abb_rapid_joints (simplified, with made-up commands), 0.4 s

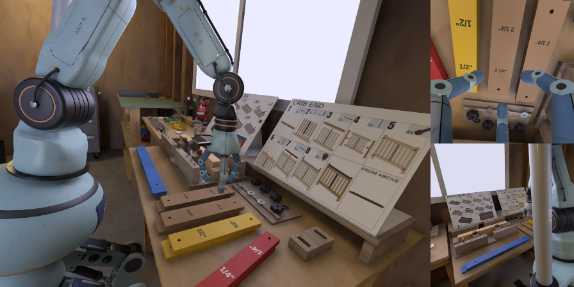R joints 28 13 120 9 37 -102, 338 -184 89, 0 1 -100, 38 92 1, 64, tips 0 -40 147, 34 20 147, -34 20 147. Torso joints 158. Base. Camera 88 -610 340, 45 85 -28, 89 -45 8
MoveAbsJ [27.7,13.4,120.0,9.4,37.4,-102.4], v10, fine, tool0;
g_MoveTo 63.7;
Set_thumb [0.0,-40.2,146.7];
Set_index [34.3,19.9,146.6];
Set_middle [-34.3,20.0,146.7];
Set_torso [158.4];
Set_base [0.0,0.0,0.0];

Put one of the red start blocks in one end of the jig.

MoveAbsJ [37.1,19.6,115.8,11.3,36.2,-130.2], v300, fine, tool0;
g_MoveTo 63.8;
Set_index [34.4,20.0,146.5];
Set_middle [-34.4,20.2,146.6];
